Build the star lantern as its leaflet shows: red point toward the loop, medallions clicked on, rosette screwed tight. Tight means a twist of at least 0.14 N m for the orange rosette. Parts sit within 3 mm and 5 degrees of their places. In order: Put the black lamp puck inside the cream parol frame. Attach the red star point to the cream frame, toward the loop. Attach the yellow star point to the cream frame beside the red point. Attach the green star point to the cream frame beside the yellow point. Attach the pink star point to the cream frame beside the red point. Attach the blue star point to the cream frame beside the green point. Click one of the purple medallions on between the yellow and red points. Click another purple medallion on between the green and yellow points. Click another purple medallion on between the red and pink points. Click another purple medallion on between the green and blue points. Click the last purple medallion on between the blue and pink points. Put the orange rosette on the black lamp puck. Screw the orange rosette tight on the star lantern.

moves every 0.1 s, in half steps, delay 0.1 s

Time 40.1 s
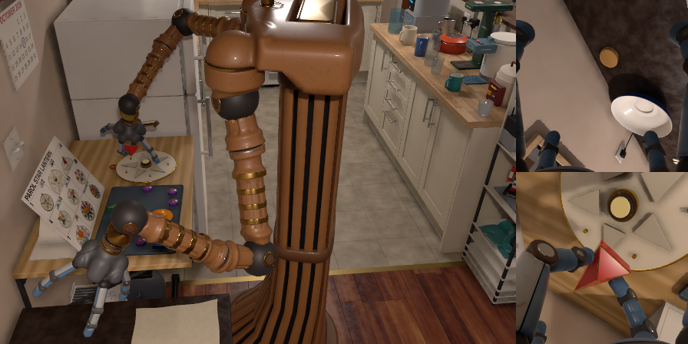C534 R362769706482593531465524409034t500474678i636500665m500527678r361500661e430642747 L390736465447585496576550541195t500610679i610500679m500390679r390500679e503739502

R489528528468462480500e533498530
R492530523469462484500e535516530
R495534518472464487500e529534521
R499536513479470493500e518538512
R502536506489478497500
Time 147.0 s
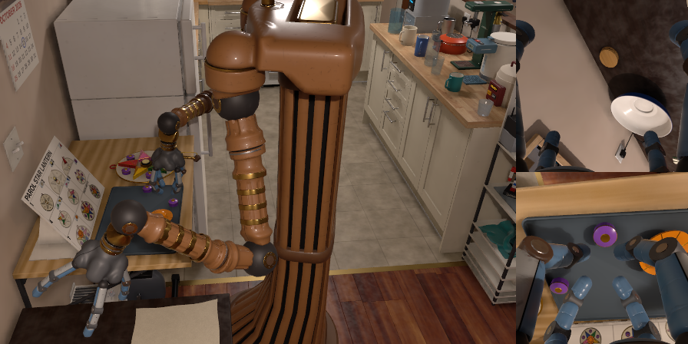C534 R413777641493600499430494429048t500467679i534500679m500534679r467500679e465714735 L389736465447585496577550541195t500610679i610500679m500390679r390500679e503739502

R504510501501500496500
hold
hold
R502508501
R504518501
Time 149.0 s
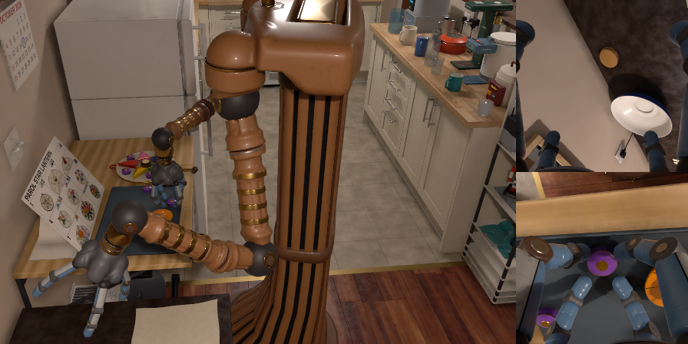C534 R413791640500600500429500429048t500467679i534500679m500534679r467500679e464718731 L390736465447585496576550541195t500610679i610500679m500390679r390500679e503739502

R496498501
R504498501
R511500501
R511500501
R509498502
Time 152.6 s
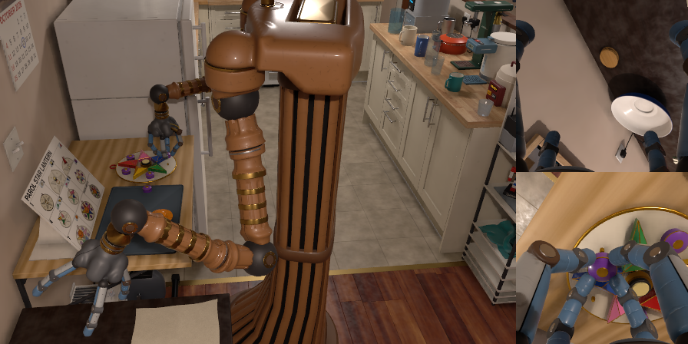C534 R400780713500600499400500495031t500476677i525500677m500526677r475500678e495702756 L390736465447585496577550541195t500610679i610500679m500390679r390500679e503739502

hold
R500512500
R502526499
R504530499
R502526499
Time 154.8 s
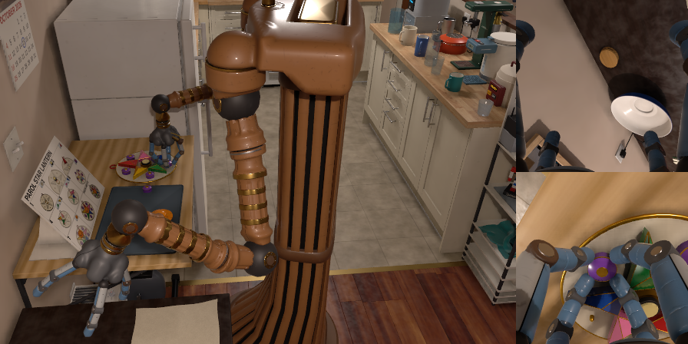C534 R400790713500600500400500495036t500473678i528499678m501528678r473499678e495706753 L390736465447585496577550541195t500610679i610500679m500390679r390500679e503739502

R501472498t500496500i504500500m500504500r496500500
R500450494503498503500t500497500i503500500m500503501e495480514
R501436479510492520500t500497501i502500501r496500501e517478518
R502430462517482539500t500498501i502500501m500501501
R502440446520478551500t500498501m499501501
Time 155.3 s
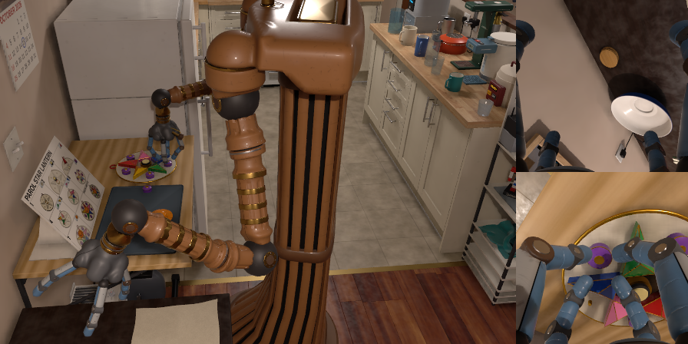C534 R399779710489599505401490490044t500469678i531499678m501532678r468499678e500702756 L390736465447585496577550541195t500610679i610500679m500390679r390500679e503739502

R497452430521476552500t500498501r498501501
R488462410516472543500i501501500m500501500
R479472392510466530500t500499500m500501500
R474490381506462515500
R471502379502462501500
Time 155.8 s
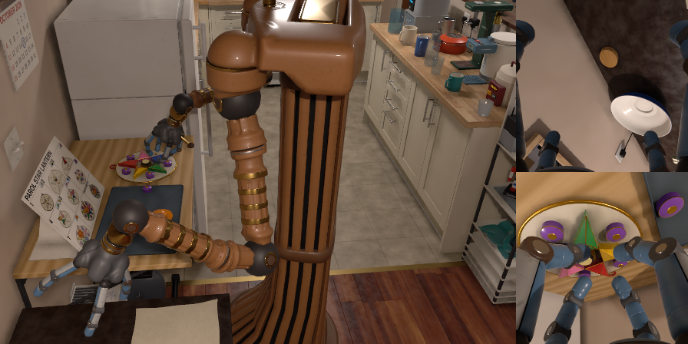C534 R394768686451587510418458461047t500467679i533500678m500533679r466500679e498706754 L390736465447585496576550541195t500610679i610500679m500390679r390500679e503739502

R473514400502468483500e403526462
R477520425501472466500e391518459
R482526443502474456500
R483530455503476449500
R485532467503480449500
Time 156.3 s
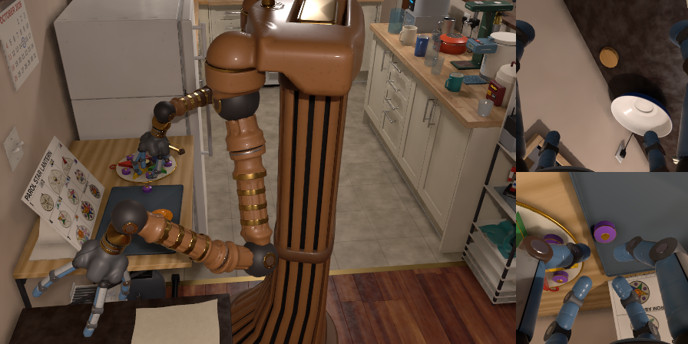C534 R388774663475597500424480438048t500467679i533500678m500534679r466500679e467708743 L390736465447585496576550541195t500610679i610500679m500390679r390500679e503739502

R491532482502484462500
R496530493500488477500
R502516499499494490500
hold
hold
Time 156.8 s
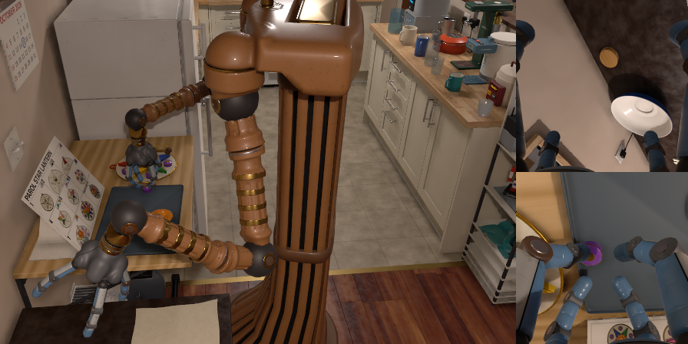C534 R387781659501600500429500429048t500467679i533500678m500534679r466500679e456707737 L390736465447585496577550541195t500610679i610500679m500390679r390500679e503739502

hold
hold
R499504511
R497508519
R498512517
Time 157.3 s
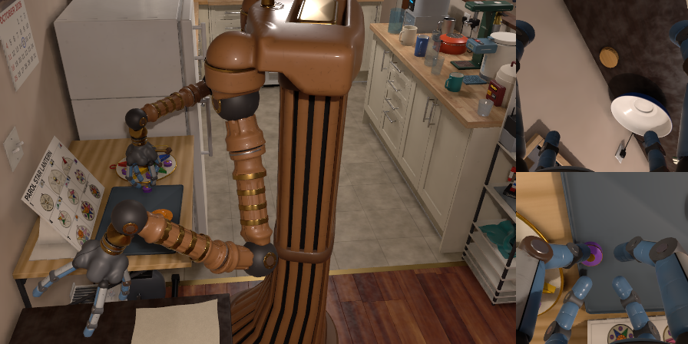C534 R386782660500600500429500429048t500467679i533500678m500534679r466500679e456707738 L390736465447585496576550541195t500610679i610500679m500390679r390500679e503739502

R501516510
R504522505
R502526501
R502522499
R502516499
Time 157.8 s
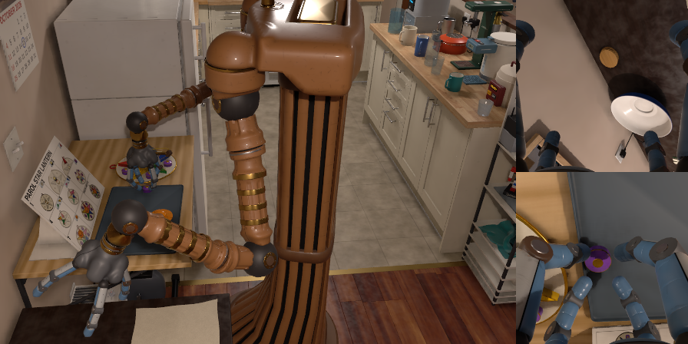C534 R386788663500600500429500429048t500467679i533500678m500534679r466500679e458709737 L390736465447585496576550541195t500610679i610500679m500390679r390500679e503739502

R503508497
R504504493
R505502488
R503504489
R504504491
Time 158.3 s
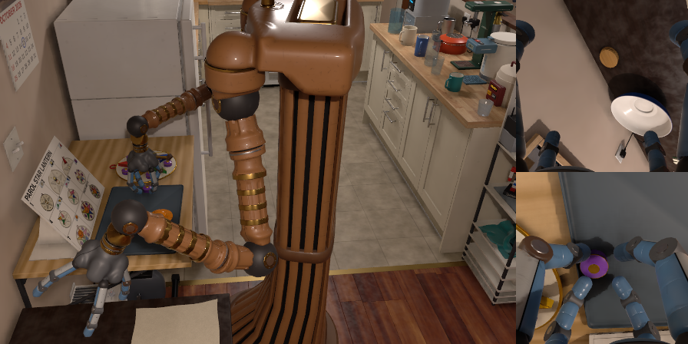C534 R386790661500600500429500429048t500467679i533500678m500534679r466500679e458710736 L390736465447585496576550541195t500610679i610500679m500390679r390500679e503739502

R503504495
R503504497r500499500
R504504499
R503502495
R502500491
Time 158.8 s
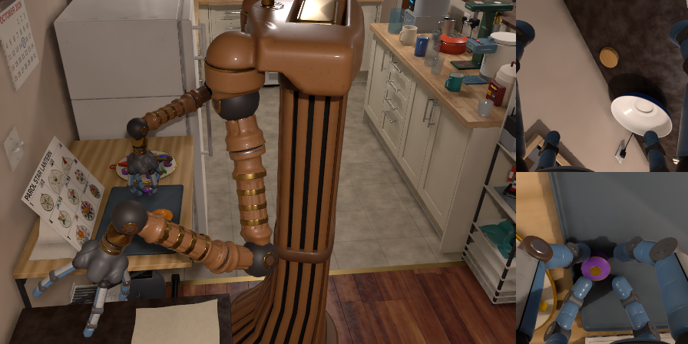C534 R387791659500600500429500429048t500466679i533500678m500534679r466500679e458710735 L390736465447585496577550541195t500610679i610500679m500390679r390500679e503739502

R502498491
hold
R501498504
R502500508
R503500510
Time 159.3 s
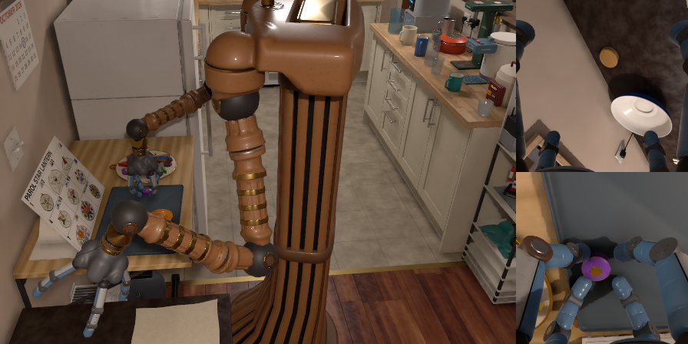C534 R386791658500600500429500429048t500466679i533500678m500534679r466500679e457711734 L390736465447585496577550541195t500610679i610500679m500390679r390500679e503739502

R503498510
Re497492503
hold
hold
hold
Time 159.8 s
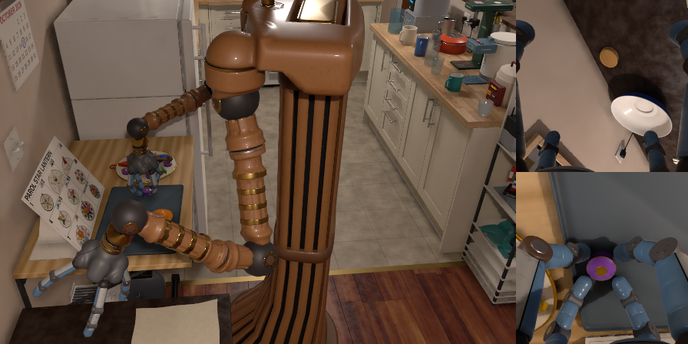C534 R386791659500600500429500429048t500466679i533500678m500534679r466500679e457710735 L390736465447585496576550541195t500610679i610500679m500390679r390500679e503739502

hold
hold
hold
R503498503
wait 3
Rt500506500i496500501m500495500r506500500
Rt500511500i490500501m500489500r512500500
Rt500508500i492500500m500491500r509500499
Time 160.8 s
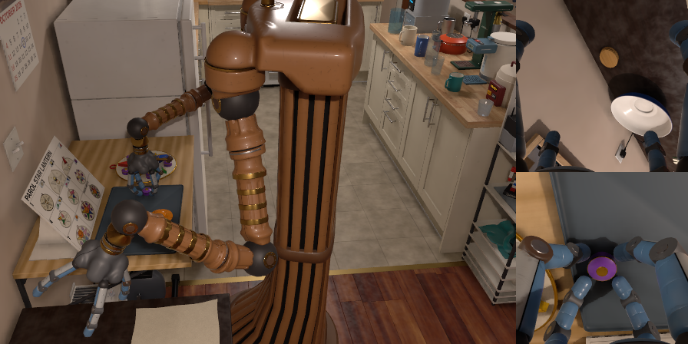C534 R387791660500600500429500429046t500467679i533500679m500533679r467500679e458710735 L390736465447585496576550541195t500610679i610500679m500390679r390500679e503739502

Rt500506497i490500496m500490496r510500496
Rt500513492i480500488m500479488r520500488
Rt500521487i470500481m500469480r531500480
R502488501t500521488i470500481m500469481r531501481
R503466503
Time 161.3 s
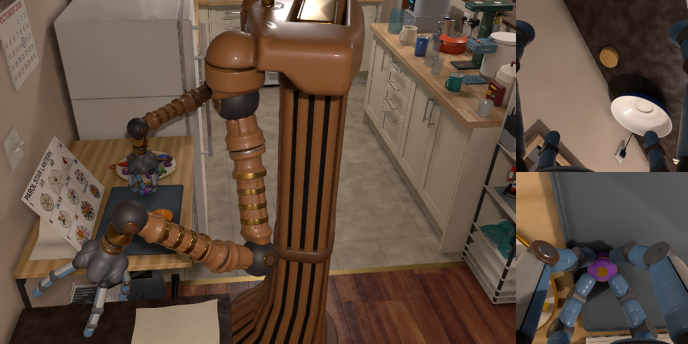C534 R387791660500600500429500429031t500475678i526500678m500526678r475499678e458709736 L390736465447585496576550541195t500610679i610500679m500390679r390500679e503739502

R503444512505498509500
R504430528513494523500i471500482
R506430544521490538500
R508444558529488546500
R507456571535486546500
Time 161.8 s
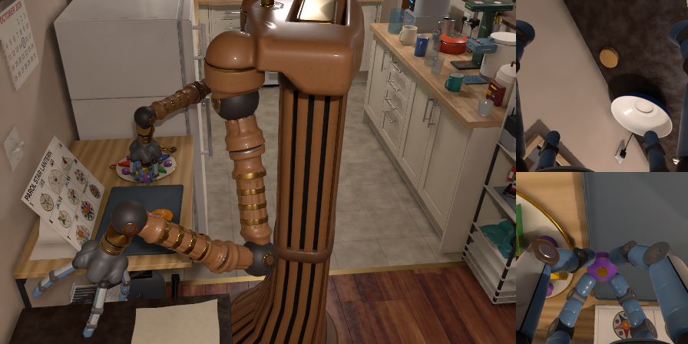C534 R386777665483598508433495426031t500475678i525500678m500526678r475499678e461704743 L390736465447585496577550541195t500610679i610500679m500390679r390500679e503739502

R502464584540486541500e513446546
R498472600538488527500e506438546
R495480611533490508500
R493488620529490492500
R493494624525490487500
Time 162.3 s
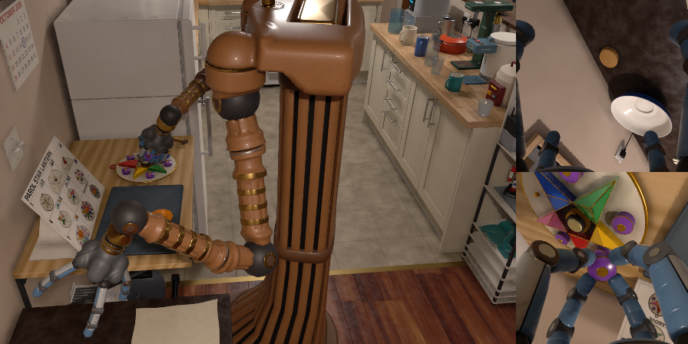C534 R385767694454581536445506417031t500475678i525500678m500526678r475500678e467685759 L390736465447585496577550541195t500610679i610500679m500390679r390500679e503739502

R493502624518490481500
R491510619504488470500e514418538
R489518605490486463500
R492520583474488459500
R493520564466488458500
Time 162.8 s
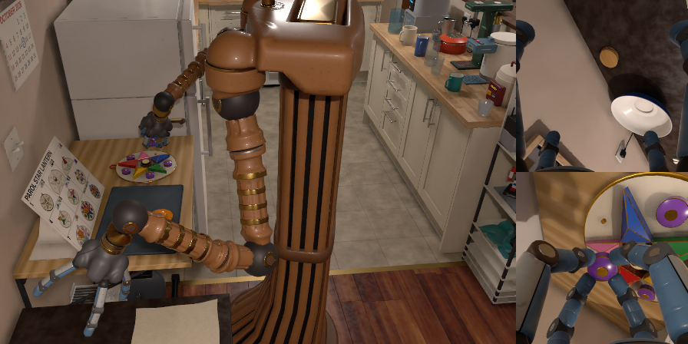C534 R383769723469587538458523412031t500475678i525500678m500526678r475500678e471668767 L390736465447585496576550541195t500610679i610500679m500390679r390500679e503739502

R492522548460488461500
R493524535458490468500
R494528522467492478500
R497528511479492485500
R501516502
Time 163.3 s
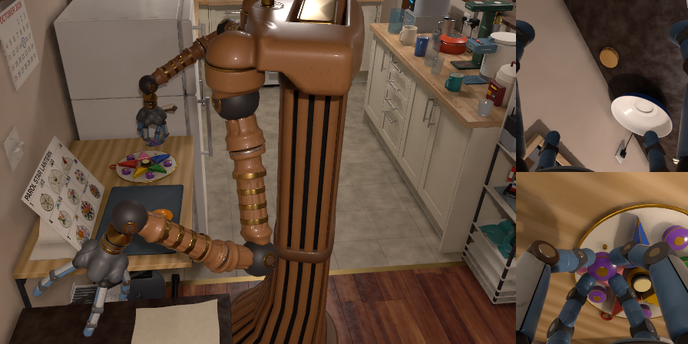C534 R382778735498600502472502404031t500475678i526500678m500526678r475500678e470663768 L390736465447585496576550541195t500610679i610500679m500390679r390500679e503739502

Rt500518490i475500486m499474485r526500485
R503498497t500514493i480500490m499479489r521500489
hold
Rm499478488
Rt500515492
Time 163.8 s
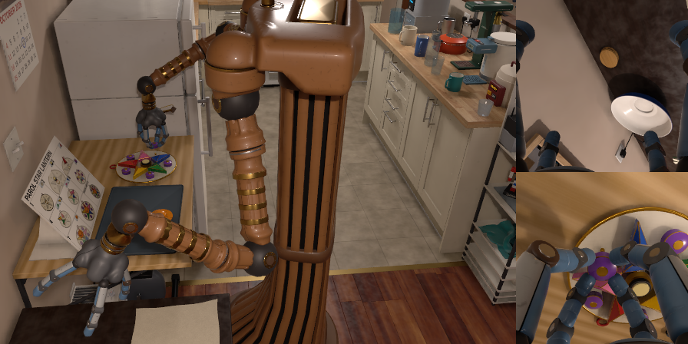C534 R382779735500600500474500404032t500475678i526500678m500526678r475499678e470663768 L390736465447585496576550541195t500610679i610500679m500390679r390500679e503739502

hold
R501500498
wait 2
R502500499
R502510499
R500522500
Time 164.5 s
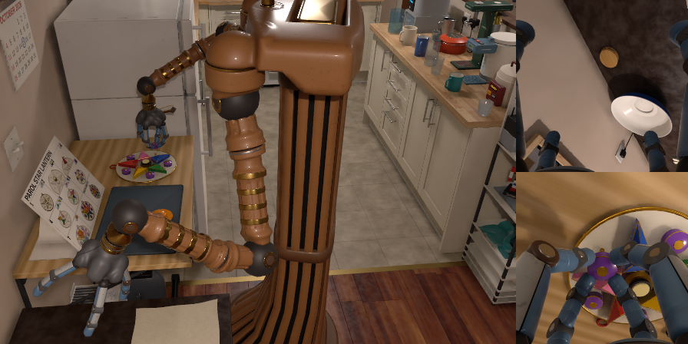C534 R382780735500600500474500404032t500475678i526500678m500526678r475499678e470664768 L390736465447585496576550541195t500610679i610500679m500390679r390500679e503739502

R500528500
R502526499
R503522497
R503518497
R502512499
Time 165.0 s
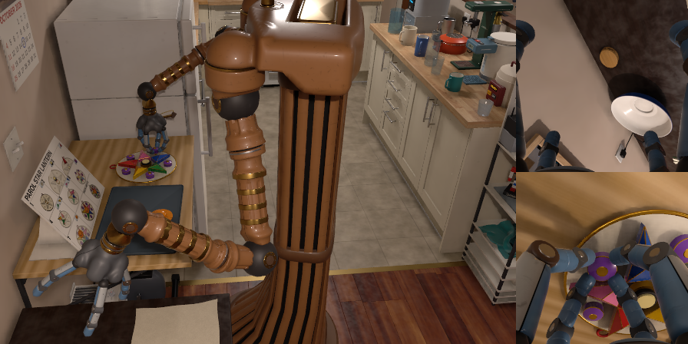C534 R382787735500600500474500404032t500475678i526500678m500526678r475499678e469669766 L390736465447585496577550541195t500610679i610500679m500390679r390500679e503739502

R502510499
R502510499
R502510499
R502508499e493502496
R502508499t500516491i479499488m500477487r522500488e493502496
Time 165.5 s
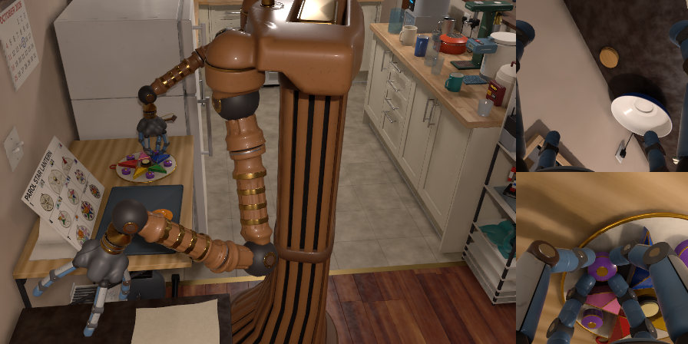C534 R382790735500600500474500404032t500475678i526500678m500526678r475499678e469670766 L390736465447585496576550541195t500610679i610500679m500390679r390500679e503739502

Rt500518490i476498486m500474485r526500485e493506496
R502508499t500520488i473498484m500471482r528500483
Rt500521488i472499483m500470481r530500482
hold
Rt500516491i478499488m500477487r523500487
R502504499t500506498i492500497m500492497r508500497
R502502499t500499500i501500500m500501500r499500500
R502500499t500499500i501500500m500501500r499500500
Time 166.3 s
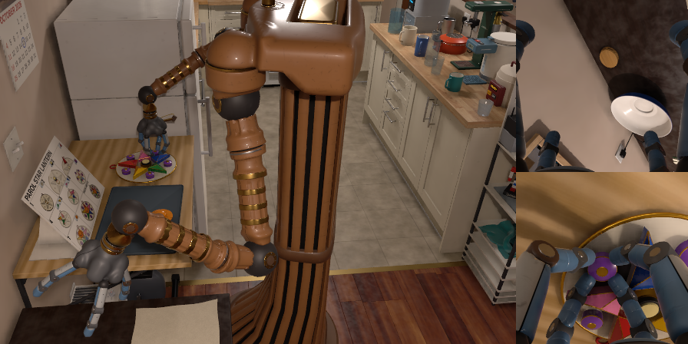C534 R382790735500600501474501404032t500474678i526500678m500526678r474499678e468670765 L390736465447585496576550541195t500610679i610500679m500390679r390500679e503739502

R502500499t500498500i501500500m500501500r498500500
R502498499t500498500i502500500m500502500r498500500
R502492499t500496500i504500500m500504500r496500500
R503474497t500496499i504500499m500504499
R505452488501500502500t500498500i503500500m500503500r496500500
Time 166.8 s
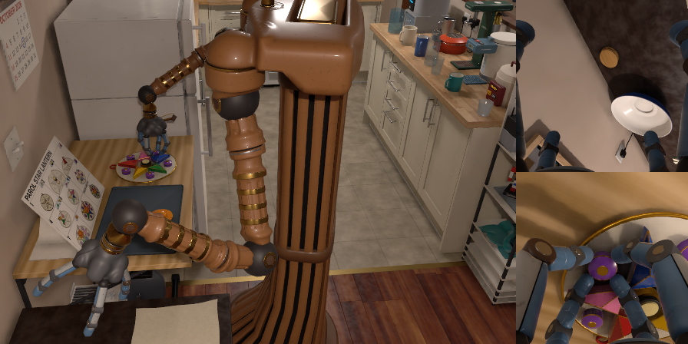C534 R382789735500600500474500404040t500470678i530500678m500530678r471499678e468670766 L390736465447585496576550541195t500610679i610500679m500390679r390500679e503739502

R512436468506502515500t500498500
R520432445514502529500t500498501i502500501m500502501r498501500e537462523
R526444429517502539500e536470519
R528460420516502543500r499501501e540508510
R529470409512502544500
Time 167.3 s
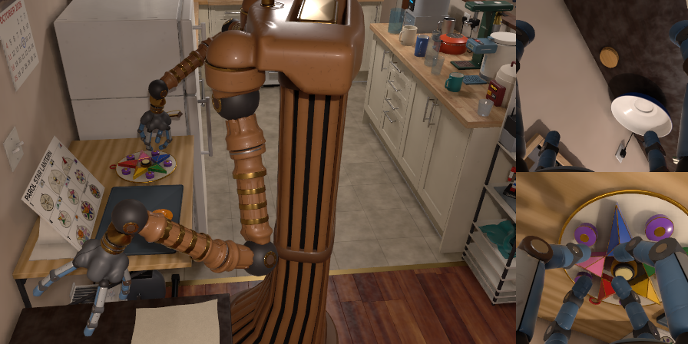C534 R386773720473596513471505404047t500467678i533500678m500533678r467500678e479663771 L390736465447585496576550541195t500610679i610500679m500390679r390500679e503739502

R532472396508500543500
R532474383500500539500
R533478377494500531500
R532484375488500518500
R530488376485498506500
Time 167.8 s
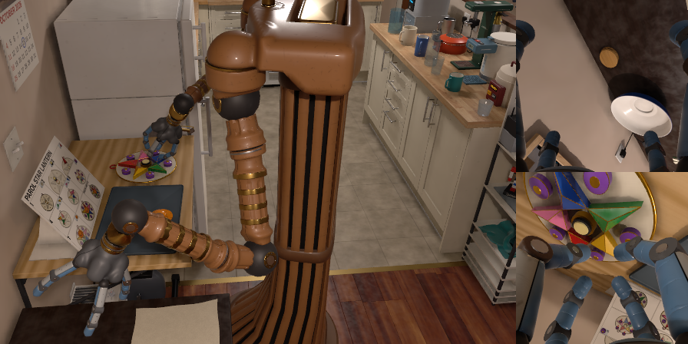C534 R393766689446583511471494405047t500467679i533500679m500533678r467500679e487684765 L390736465447585496576550541195t500610679i610500679m500390679r390500679e503739502

R528492374482498501500
R530496374481498499500
R530498376481496497500
R533500377479496498500e460550451
R531504378481498493500e446548446
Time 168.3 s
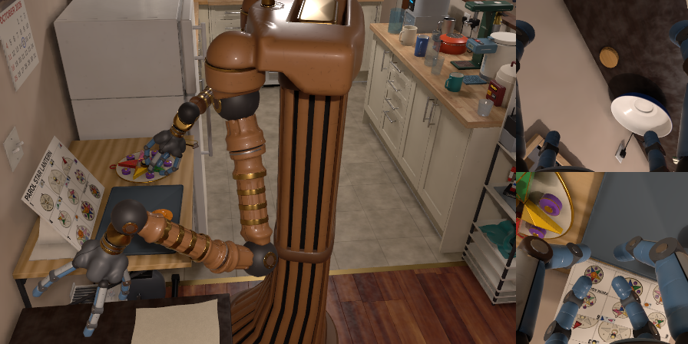C534 R400765654447584495473477406047t500467679i533500679m500533678r467500679e479701753 L390736465447585496577550541195t500610679i610500679m500390679r390500679e503739502

R528508376483498484500
R522512384489498474500
R519514395496500464500
R516518406503500458500
R510522425509500456500
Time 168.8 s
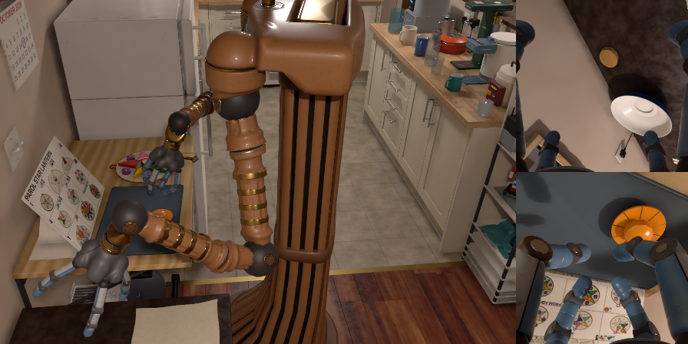C534 R406769623471595489466479408047t500467679i533500679m500533678r467500679e459717729 L390736465447585496576550541195t500610679i610500679m500390679r390500679e503739502

R506522440515502456500e436536389
R507526459515502465500e449522410
R508530475512502476500e451494449
R502520491507502488500e462484481
R500506500e484490496
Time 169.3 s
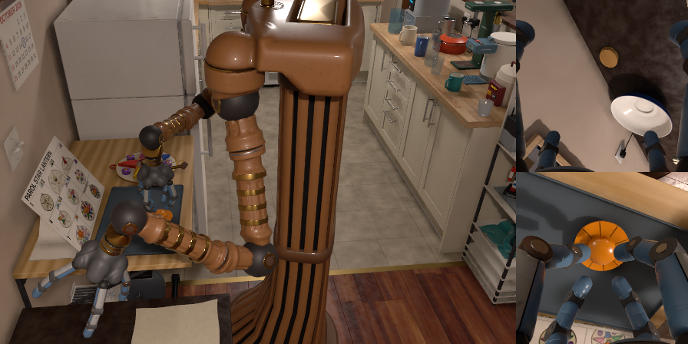C534 R408776613499600500462500408047t500467679i533500679m500533678r467500679e447721710 L390736464447585496576550541195t500610679i610500679m500390679r390500679e503739502

Re498498501
R503498503498500501500
R502500501
Rt500498500i502500500m500502500r499500499
R502506501t500494500i505500500m500506500r495500499
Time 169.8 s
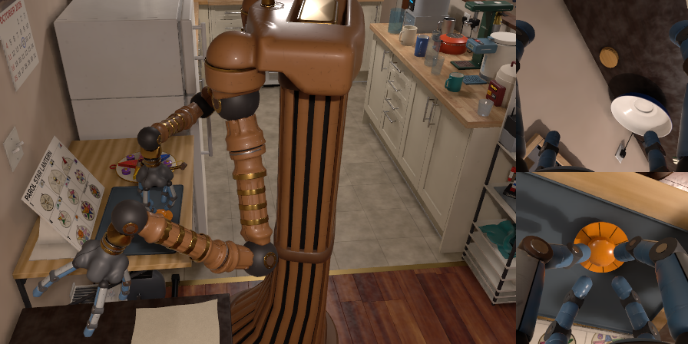C534 R408776613500600500461500408047t500467679i534500679m500533678r467500679e445720710 L390736465447585496576550541195t500610679i610500679m500390679r390500679e503739502

R503516503i505500500
R503526503r495500500
R502532501
R502530501
R502524501
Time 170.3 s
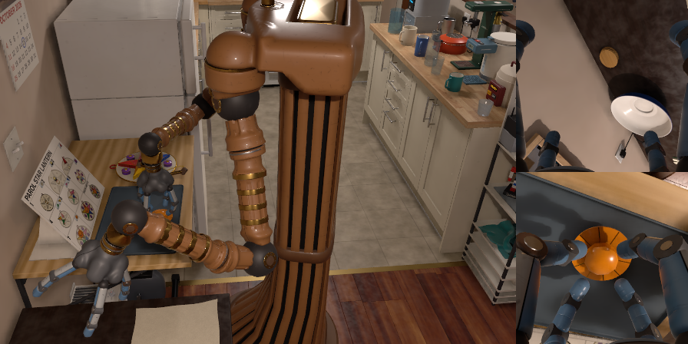C534 R408783613500600500462500408058t500461679i538500679m500539678r461500678e447721710 L390736465447585496576550541195t500610679i610500679m500390679r390500679e503739502

R502516501
R503510503
hold
R502500501
hold
hold
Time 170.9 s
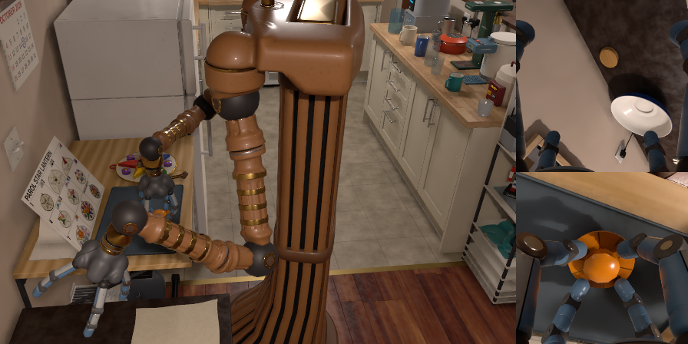C534 R409786614500600500461500408059t500461679i538500679m500539678r461500679e448722710 L390736465447585496576550541195t500610679i610500679m500390679r390500679e503739502

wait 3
R501498504
hold
hold
Ri499500500
Rt500506500i494500500m500494500r506500500
Rt500511500i489500500m500489500r511500500
Rt500502499i496500499m500496499r504500499
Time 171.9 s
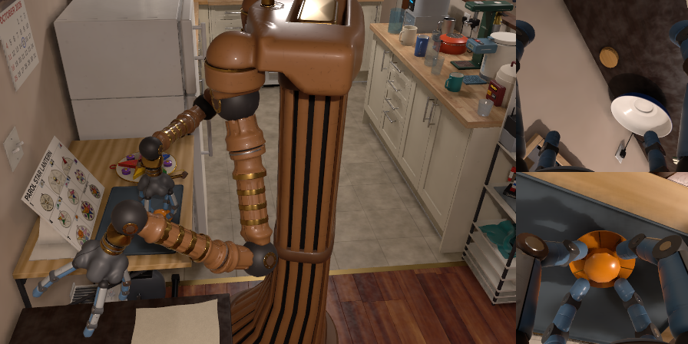C534 R408786614500600500461500408054t500464679i536500679m500537679r463500679e448722710 L390736465447585496576550541195t500610679i610500679m500390679r390500679e503739502

Rt500500501i499500500m500500501r501500500
Rt500503499i495500498m500495498r505500498
Rt500511497i486500495m500486495r514500495
Rt500516493i478500490m500478490r522500490
Rt500515493i478500490m500479490r522500490
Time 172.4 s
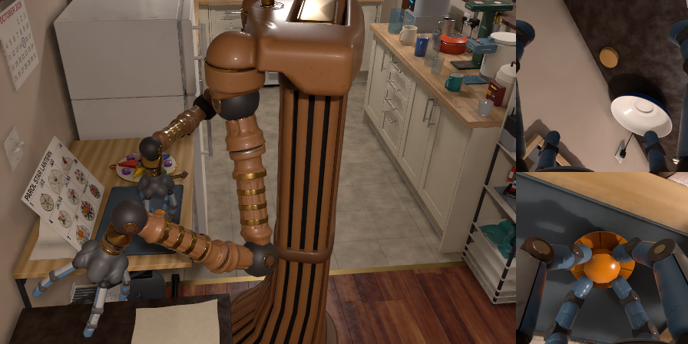C534 R408786614500600500461500408043t500469679i531500678m500531678r469500678e448722710 L390736465447585496576550541195t500610679i610500679m500390679r390500679e503739502

R503480503
R502456506i479500490
R498432517505490509500
R495418535512476520500
R490422553522466529500
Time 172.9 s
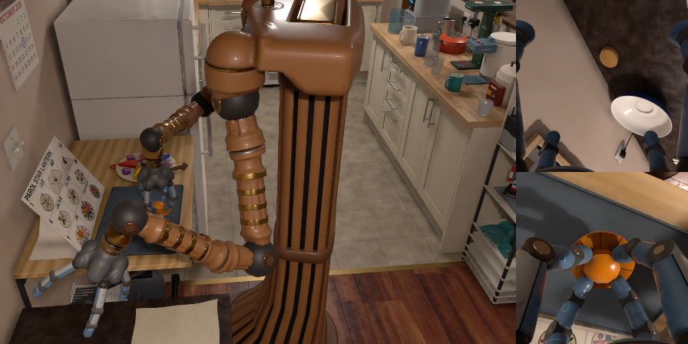C534 R408775616495600502467500406042t500470678i530500678m500531678r469500678e446719712 L390736465447585496576550541195t500610679i610500679m500390679r390500679e503739502

R485436566530464535500e440422537
R482450578538462533500
R476460587545462527500
R470468595547464514500
R466474605546466502500
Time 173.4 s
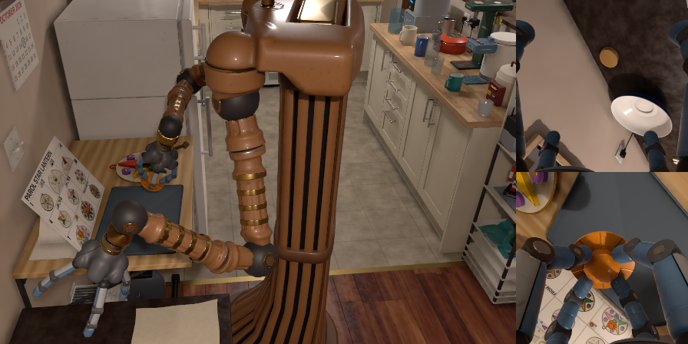C534 R401760637463589526498527404042t500470678i530500678m500531678r469500678e431698722 L390736465447585496576550541195t500610679i610500679m500390679r390500679e503739502

R462480612541468489500
R461486616535468478500
R460492619531468471500
R459496617529468469500
R461502614526468468500
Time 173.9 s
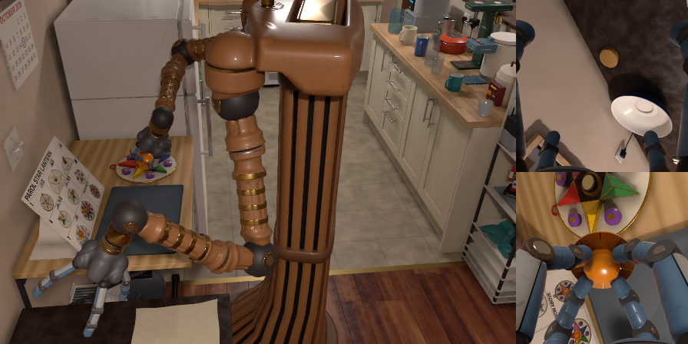C534 R390756669465583544534555423042t500470678i530500678m500531678r469500678e427672736 L390736465447585496576550541195t500610679i610500679m500390679r390500679e503739502

R460508612522468467500e511412541
R462514610510464462500
R464518605495462458500
R471522591479464460500
R478524572470468465500e558448555
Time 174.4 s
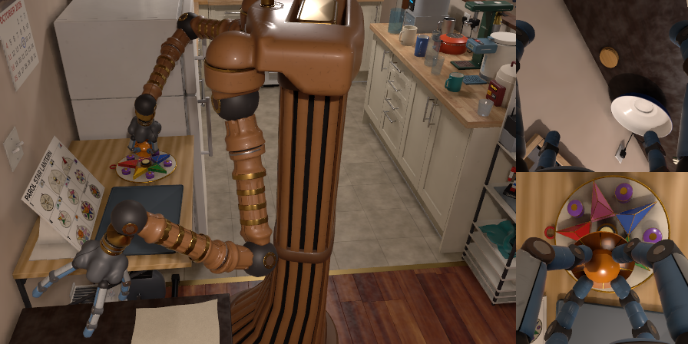C534 R379761700483591539577537449042t500470678i530500678m500531678r469500678e436646752 L390736465447585496576550541195t500610679i610500679m500390679r390500679e503739502

R483524559464470468500e548460541
R485524545462470475500
R489528534461470480500
R492532525469474486500
R495536514479478493500
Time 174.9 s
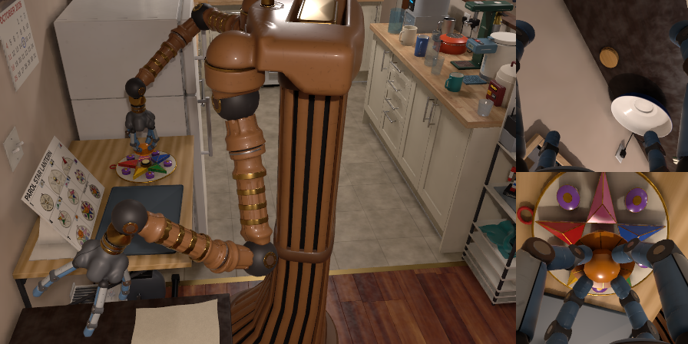C534 R376769711498600508593505465042t500470678i530500678m500531678r469500678e446642760 L390736465447585496576550541195t500610679i610500679m500390679r390500679e503739502

R499526504489486497500
hold
hold
R504498499i479499489m501480490r521501489
hold
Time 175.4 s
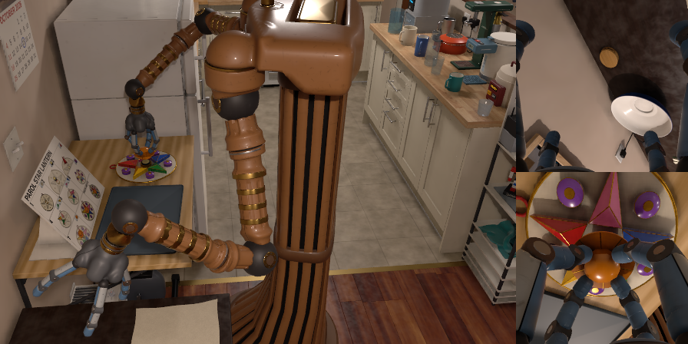C534 R376773712500600500596500472042t500470678i530500678m500531678r469500678e449648761 L390736465447585496576550541195t500610679i610500679m500390679r390500679e503739502

hold
hold
R503498497
R503498495
R501498498
hold
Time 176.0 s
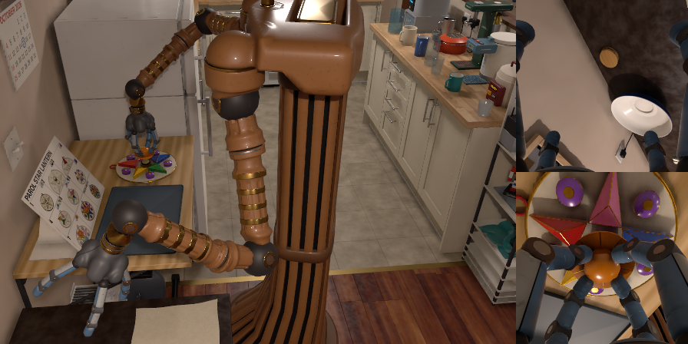C534 R376773711500600501596500472042t500470678i530500678m500531678r469500678e449648761 L390736465447585496576550541195t500610679i610500679m500390679r390500679e503739502

hold
R502510499498500501500
R502522499
R502526501e492518492
R502526499e489516491
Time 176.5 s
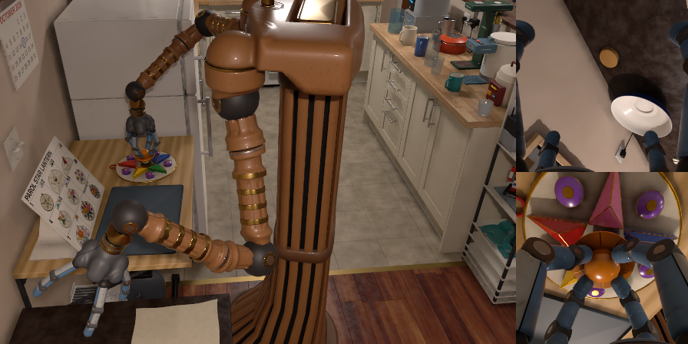C534 R376776711500600500596500472042t500470678i530500678m500531678r469500678e449650761 L390736465447585496576550541195t500610679i610500679m500390679r390500679e503739502

R502522499e492514494
R504516499
R502510501
R502510501
R502510499
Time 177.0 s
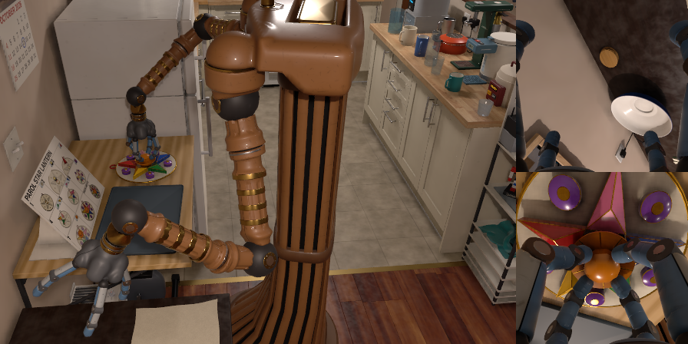C534 R376782711500600500596500472042t500470678i530500678m500531678r469500678e448653760 L390736465447585496576550541195t500610679i610500679m500390679r390500679e503739501

R502508499t500513494i479501489m500480490r521501490
hold
hold
R502504499500540500500e522544504
R502504499500582500500
R504504499500598500500
